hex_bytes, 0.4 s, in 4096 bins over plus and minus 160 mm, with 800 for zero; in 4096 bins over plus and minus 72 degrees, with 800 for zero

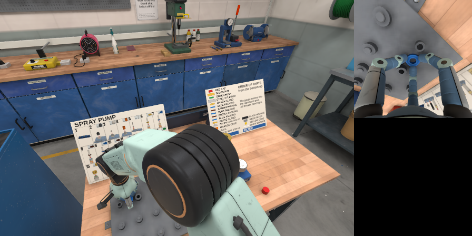R -196 655 299, 0 100 1, -47 -1 88, 26, tips 0 -22 146, 19 11 146, -17 10 146. Base. Camera 669, 0 62 78, 100 0 0

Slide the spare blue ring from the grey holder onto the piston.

8008017D5800800800FAC8008127FB7E17EC7F68147F67FA800800800
